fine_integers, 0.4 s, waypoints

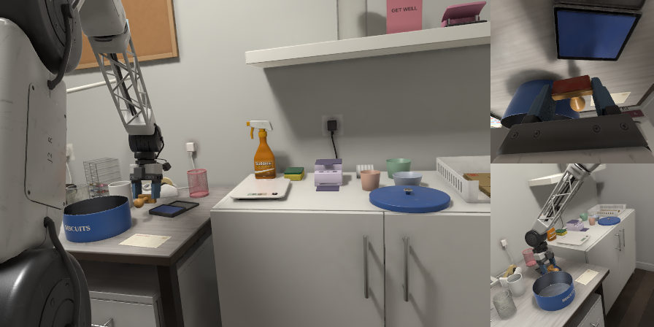R 820 327 80, -21 1 -98, -5 -100 0, 61. Camera -171 -313 375, 94 27 -19, 26 -96 -8
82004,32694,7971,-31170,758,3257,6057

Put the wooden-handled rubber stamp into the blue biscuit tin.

82084,32563,8440,-31176,761,3287,5085
